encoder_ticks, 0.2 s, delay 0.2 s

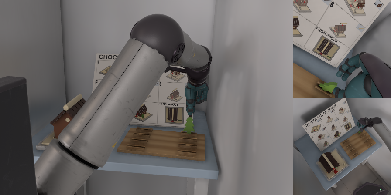R joints 46 40 36 69 -11 42 -19, 667 -221 103, 1 0 -100, 100 1 1, 22, tips 15 28 124, 24 65 125, 6 65 125, -10 40 66, -21 39 59. Torso joints 560. Base. Camera -307 -244 430, 94 18 -28, 19 -98 2
2571,2503,2452,2828,1921,2525,1835,22,15,28,124,24,65,125,6,65,125,-10,40,66,-21,39,59,560,0,0,2048

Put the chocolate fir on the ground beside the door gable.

2564,2524,2435,2870,1910,2461,1840,12,15,34,124,24,61,125,6,60,125,-10,40,66,-22,39,60,560,0,0,2048
